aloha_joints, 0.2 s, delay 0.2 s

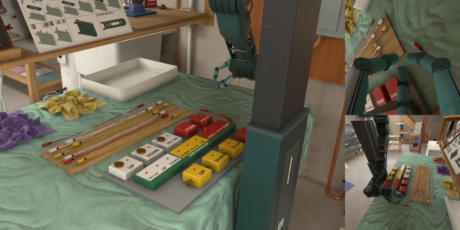R joints 85 33 52 84 -100 83, 326 -413 944, 68 18 -71, -68 -19 -71, 16, tips 0 -16 153, 14 8 152, -14 8 152. Torso joints 752. Base. Camera -490 1075 1549, 53 -74 -42, -81 -59 2
[1.485, 0.568, 0.906, 1.466, -1.739, 1.454, 0.11, 0.000, -0.016, 0.153, 0.014, 0.008, 0.152, -0.014, 0.008, 0.152, 0.752, 0.000, 0.000, 0.000]

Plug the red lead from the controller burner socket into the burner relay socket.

[1.483, 0.567, 0.904, 1.465, -1.737, 1.453, 0.11, 0.000, -0.016, 0.152, 0.014, 0.009, 0.152, -0.014, 0.008, 0.152, 0.708, 0.000, 0.000, 0.000]
